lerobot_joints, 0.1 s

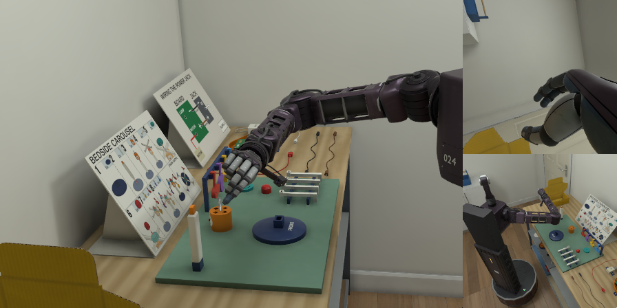R joints 66 62 -71 108 -30 0 72, 582 -129 284, 82 30 -48, 10 75 65, 38, tips 13 14 104, 20 65 105, 5 65 105, -8 34 56, -18 33 50. Torso joints 628. Base. Camera 1028 799 730, -41 -85 -34, -88 46 -7
{"j1.pos": 65.8, "j2.pos": 62.2, "j3.pos": -71.5, "j4.pos": 108.3, "j5.pos": -29.8, "j6.pos": -0.3, "j7.pos": 72.4, "grip.pos": 47, "thumb_x.pos": 12.8, "thumb_y.pos": 14.4, "thumb_z.pos": 104.3, "index_x.pos": 19.5, "index_y.pos": 64.6, "index_z.pos": 105.2, "middle_x.pos": 5.0, "middle_y.pos": 64.6, "middle_z.pos": 105.5, "ring_x.pos": -8.3, "ring_y.pos": 34.0, "ring_z.pos": 55.8, "little_x.pos": -17.5, "little_y.pos": 32.8, "little_z.pos": 49.8, "t1.pos": 627.6, "forward.pos": 0.0, "left.pos": 0.0, "turn_left.pos": 0.0}

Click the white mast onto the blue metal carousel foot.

{"j1.pos": 75.0, "j2.pos": 65.8, "j3.pos": -85.4, "j4.pos": 106.1, "j5.pos": -15.6, "j6.pos": -7.3, "j7.pos": 81.3, "grip.pos": 47, "thumb_x.pos": 12.9, "thumb_y.pos": 14.2, "thumb_z.pos": 104.3, "index_x.pos": 19.5, "index_y.pos": 64.8, "index_z.pos": 105.2, "middle_x.pos": 5.0, "middle_y.pos": 64.1, "middle_z.pos": 105.0, "ring_x.pos": -8.4, "ring_y.pos": 34.1, "ring_z.pos": 55.5, "little_x.pos": -18.1, "little_y.pos": 32.7, "little_z.pos": 49.4, "t1.pos": 627.6, "forward.pos": 0.0, "left.pos": 0.3, "turn_left.pos": 0.0}
